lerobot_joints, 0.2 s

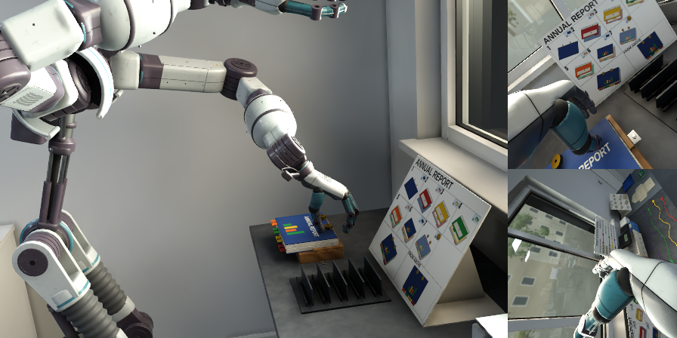R joints 33 102 10 133 -133 66 1, 626 -442 737, 95 30 -1, 27 -87 -41, 119, tips 21 -14 152, 30 130 154, 6 130 155. L joints 96 23 -108 100 35 -64 89, 691 -74 82, 0 0 -100, -99 16 0, 48, tips 21 -24 153, 34 -92 154, 9 -93 154. Torso joints 515. Base. Camera 397 -1630 740, 5 96 -28, 99 -8 -10
{"right_j1.pos": 33.0, "right_j2.pos": 101.8, "right_j3.pos": 10.1, "right_j4.pos": 132.9, "right_j5.pos": -132.9, "right_j6.pos": 66.2, "right_j7.pos": 1.2, "right_grip.pos": 100, "right_thumb_x.pos": 21.3, "right_thumb_y.pos": -13.6, "right_thumb_z.pos": 151.9, "right_index_x.pos": 29.9, "right_index_y.pos": 129.6, "right_index_z.pos": 153.6, "right_middle_x.pos": 5.8, "right_middle_y.pos": 130.2, "right_middle_z.pos": 154.5, "left_j1.pos": 96.2, "left_j2.pos": 23.2, "left_j3.pos": -108.1, "left_j4.pos": 100.3, "left_j5.pos": 34.6, "left_j6.pos": -63.8, "left_j7.pos": 88.7, "left_grip.pos": 40, "left_thumb_x.pos": 21.0, "left_thumb_y.pos": -24.0, "left_thumb_z.pos": 153.0, "left_index_x.pos": 33.8, "left_index_y.pos": -92.3, "left_index_z.pos": 154.1, "left_middle_x.pos": 9.0, "left_middle_y.pos": -92.8, "left_middle_z.pos": 154.2, "t1.pos": 515.3, "forward.pos": 0.0, "left.pos": 0.0, "turn_left.pos": 0.0}

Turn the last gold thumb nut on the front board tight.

{"right_j1.pos": 33.1, "right_j2.pos": 101.7, "right_j3.pos": 10.1, "right_j4.pos": 133.1, "right_j5.pos": -132.9, "right_j6.pos": 66.3, "right_j7.pos": 1.1, "right_grip.pos": 100, "right_thumb_x.pos": 21.2, "right_thumb_y.pos": -13.5, "right_thumb_z.pos": 151.9, "right_index_x.pos": 30.0, "right_index_y.pos": 129.5, "right_index_z.pos": 153.6, "right_middle_x.pos": 5.7, "right_middle_y.pos": 130.2, "right_middle_z.pos": 154.5, "left_j1.pos": 96.5, "left_j2.pos": 24.0, "left_j3.pos": -108.2, "left_j4.pos": 99.3, "left_j5.pos": 35.1, "left_j6.pos": -62.1, "left_j7.pos": 87.4, "left_grip.pos": 40, "left_thumb_x.pos": 21.2, "left_thumb_y.pos": -23.9, "left_thumb_z.pos": 152.9, "left_index_x.pos": 33.7, "left_index_y.pos": -92.0, "left_index_z.pos": 153.8, "left_middle_x.pos": 9.0, "left_middle_y.pos": -92.6, "left_middle_z.pos": 154.2, "t1.pos": 515.5, "forward.pos": 0.1, "left.pos": 0.2, "turn_left.pos": 0.0}
